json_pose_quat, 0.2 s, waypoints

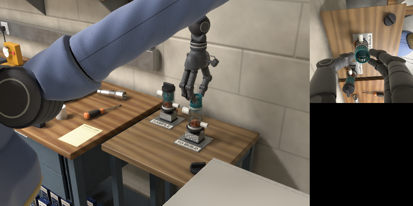R 617 -599 207, 0 0 -100, -80 59 0, 37, tips 0 -30 176, 15 30 178, -15 30 178. Camera -562 -653 726, 89 16 -43, 17 -98 -2
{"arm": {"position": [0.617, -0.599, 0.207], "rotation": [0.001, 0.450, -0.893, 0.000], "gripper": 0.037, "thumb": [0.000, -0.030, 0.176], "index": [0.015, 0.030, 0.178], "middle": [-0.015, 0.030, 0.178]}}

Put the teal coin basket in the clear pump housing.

{"arm": {"position": [0.617, -0.599, 0.197], "gripper": 0.023, "thumb": [0.000, -0.023, 0.175], "index": [0.015, 0.025, 0.177], "middle": [-0.015, 0.025, 0.177]}}
